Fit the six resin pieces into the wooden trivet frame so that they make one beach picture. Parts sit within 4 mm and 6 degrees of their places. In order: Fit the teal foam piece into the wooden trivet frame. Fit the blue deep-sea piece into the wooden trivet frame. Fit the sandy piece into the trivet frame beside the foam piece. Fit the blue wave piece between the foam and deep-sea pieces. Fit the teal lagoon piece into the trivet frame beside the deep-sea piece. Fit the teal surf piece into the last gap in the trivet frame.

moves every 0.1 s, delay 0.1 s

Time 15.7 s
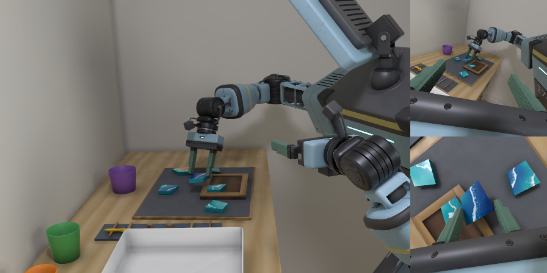C515 R488625608479591464413499548053e560576676 L544567486464506593593502536110e609625424

R527505537501497500500e536555502
R524505533501496499500
R518505524501497499500
R510503513
R504501506
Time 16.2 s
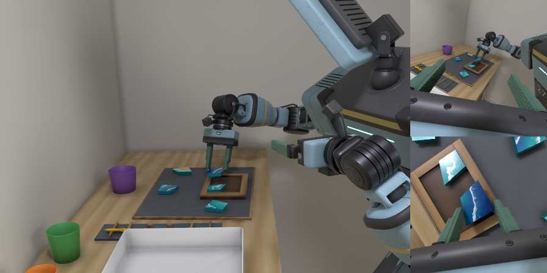C515 R501627625481591463410499543053e578603677 L544567486464506593593502536110e609625424

hold
R500500501500499500500
R500500500
R500500500500500500500
R500501500
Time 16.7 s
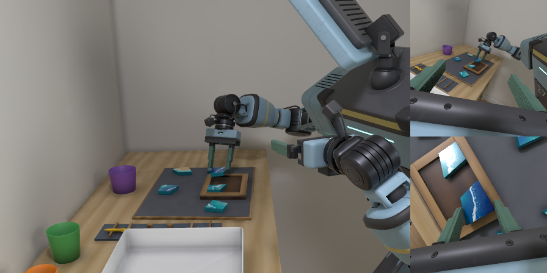C515 R502627627482591463409499542053e579604677 L544567486464506593593502536110e609625424

R500504500500500501500
R501506501
R501505501
R500504500
R500505500
